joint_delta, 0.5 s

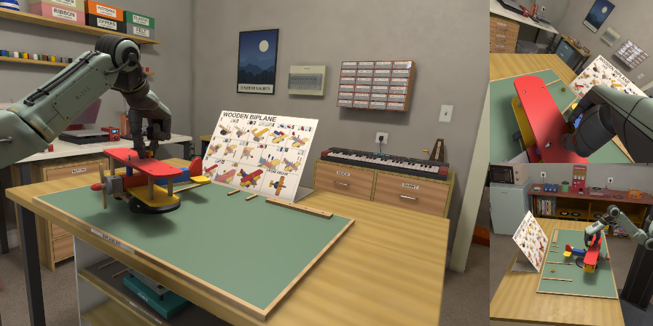R joints 61 0 129 12 -93 -14, 347 -352 172, 1 0 -100, 74 -67 1, 14, tips 19 34 149, 21 80 150, 8 54 85, -14 50 75. Torso joints 755. Base. Camera -495 -254 332, 89 -40 -22, -40 -91 5

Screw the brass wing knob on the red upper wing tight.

R500500500499500500487t483510499i517491499m500500500r500500499 B500500500
